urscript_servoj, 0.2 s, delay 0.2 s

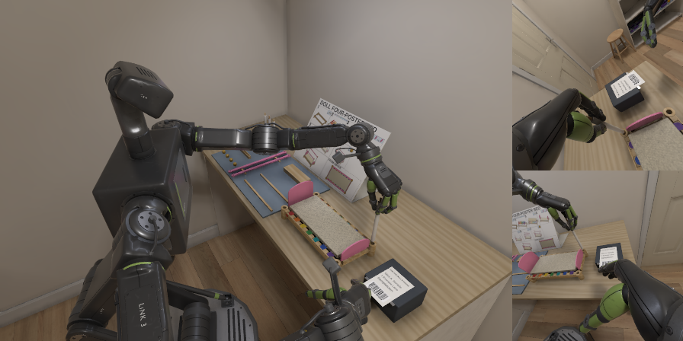R joints 54 79 -55 99 -57 55 -164, 448 -287 180, -25 71 -66, 97 18 -18, 96, tips 15 -12 123, 21 106 124, 4 106 125, -13 107 122, -28 104 102. L joints 83 -5 -51 34 72 -72 -33, 647 -63 201, 2 -2 -100, -45 89 -2, 4, tips 15 -36 125, 23 -52 126, 6 -57 126, -10 -40 63, -21 -39 57. Torso joints 350. Base. Camera 271 -718 839, 4 82 -57, 99 -10 -7
servoj([0.9366, 1.3705, -0.9646, 1.7317, -1.0024, 0.9586, -2.8698]) # right
rq_move(0) # right
set_thumb([0.015, -0.012, 0.123]) # right
set_index([0.021, 0.106, 0.124]) # right
set_middle([0.004, 0.106, 0.125]) # right
set_ring([-0.013, 0.107, 0.122]) # right
set_little([-0.028, 0.104, 0.102]) # right
servoj([1.4505, -0.0860, -0.8820, 0.5882, 1.2516, -1.2515, -0.5781]) # left
rq_move(244) # left
set_thumb([0.015, -0.036, 0.125]) # left
set_index([0.023, -0.052, 0.126]) # left
set_middle([0.006, -0.057, 0.126]) # left
set_ring([-0.010, -0.040, 0.063]) # left
set_little([-0.021, -0.039, 0.057]) # left
set_torso([0.350])
set_base([0.000, 0.000, 0.0000])

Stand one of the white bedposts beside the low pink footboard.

servoj([0.9359, 1.3705, -0.9649, 1.7319, -1.0024, 0.9577, -2.8702]) # right
servoj([1.4689, -0.0848, -0.9568, 0.5627, 1.3176, -1.2264, -0.5798]) # left
rq_move(255) # left
set_thumb([0.015, -0.039, 0.124]) # left
set_index([0.023, -0.050, 0.125]) # left
set_middle([0.006, -0.055, 0.125]) # left
set_base([0.000, 0.000, -0.0001])
